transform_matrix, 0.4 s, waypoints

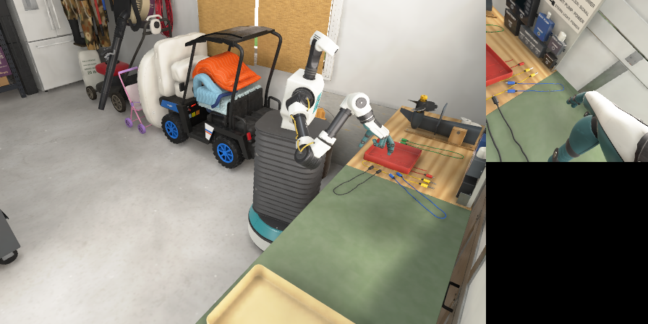R 461 -367 1067, 0 0 -100, 100 0 0, 96, tips 15 -12 123, 23 106 124, 6 106 125, -10 40 71, -22 38 64. Base. Camera 502 -1679 1784, -38 74 -55, 89 46 0
matrix: 0.000 1.000 -0.002 0.461 1.000 0.000 0.002 -0.367 0.002 -0.002 -1.000 1.067; gripper: 0.096; thumb: 0.015 -0.012 0.123; index: 0.023 0.106 0.124; middle: 0.006 0.106 0.125; ring: -0.010 0.040 0.071; little: -0.022 0.038 0.064
base: 0.000 0.000 0.000

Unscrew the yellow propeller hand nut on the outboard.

matrix: 0.000 1.000 0.005 0.460 1.000 0.000 0.001 -0.367 0.001 0.005 -1.000 1.083; middle: 0.005 0.106 0.125; ring: -0.010 0.041 0.066; little: -0.020 0.038 0.060
